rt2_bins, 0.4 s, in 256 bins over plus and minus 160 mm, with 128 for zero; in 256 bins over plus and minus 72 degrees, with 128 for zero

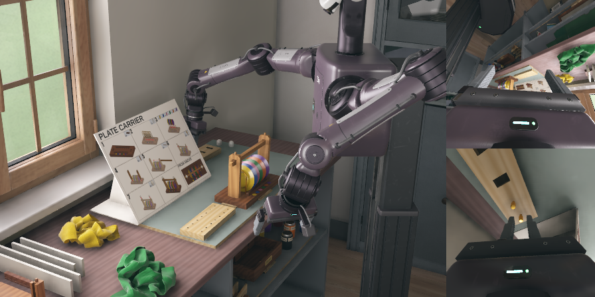R 532 -576 75, 11 9 -99, -60 80 0, 26. L 258 365 240, 15 -55 -82, 96 27 0, 110. Base. Camera 387 1724 973, 1 -93 -36, -100 -1 0

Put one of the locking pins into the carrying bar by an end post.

0 128 128 115 128 128 128 195 128 128 128 128 128 128 0 128 128 128
